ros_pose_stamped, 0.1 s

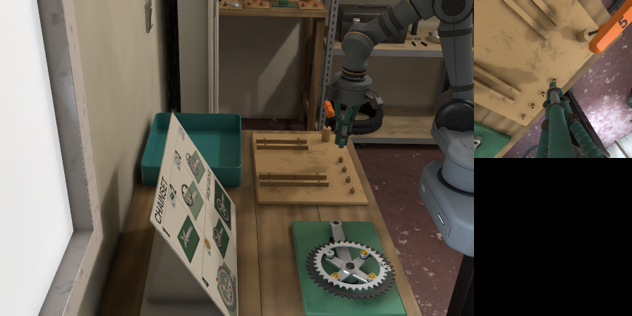R 324 -253 81, 3 -4 -100, -13 -99 4, 7. Base. Camera 652 1112 799, -2 -87 -49, -100 1 2
pose: {position: {x: 0.3240, y: -0.2531, z: 0.0807}, orientation: {x: 0.998, y: -0.064, z: 0.018, w: 0.020}}
gripper: {position: 0.0071}
base: {forward: 0.0000, left: 0.0000, turn_left: 0.000}

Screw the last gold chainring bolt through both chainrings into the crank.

pose: {position: {x: 0.3519, y: -0.2302, z: 0.1119}, orientation: {x: 0.990, y: 0.090, z: 0.064, w: 0.082}}
gripper: {position: 0.0002}
base: {forward: 0.0000, left: -0.0002, turn_left: 0.000}
